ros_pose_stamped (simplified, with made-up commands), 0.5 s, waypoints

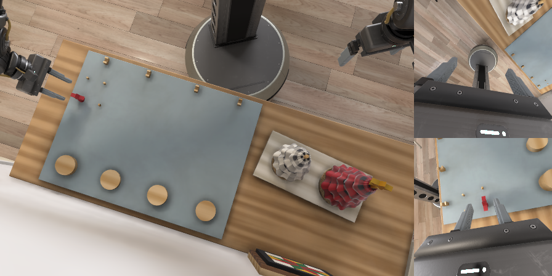R 254 -677 110, 33 54 -77, 86 -52 0, 46. L 446 100 409, 0 0 -100, 0 -100 0, 110. Base. Camera 667 -325 1182, -15 4 -99, 23 97 0
right_pose: {position: {x: 0.2544, y: -0.6771, z: 0.1101}, orientation: {x: -0.819, y: -0.463, z: -0.296, w: 0.165}}
right_gripper: {position: 0.0463}
left_pose: {position: {x: 0.4464, y: 0.1004, z: 0.4089}, orientation: {x: -1.000, y: 0.000, z: 0.000, w: 0.000}}
left_gripper: {position: 0.1100}
base: {forward: 0.0000, left: 0.0000, turn_left: 0.000}

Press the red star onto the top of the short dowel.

right_pose: {position: {x: 0.2651, y: -0.6594, z: 0.0736}, orientation: {x: -0.817, y: -0.466, z: -0.295, w: 0.166}}
right_gripper: {position: 0.0352}
left_pose: {position: {x: 0.4463, y: 0.0999, z: 0.4089}, orientation: {x: -1.000, y: 0.000, z: 0.000, w: 0.000}}
base: {forward: 0.0001, left: 0.0000, turn_left: 0.000}
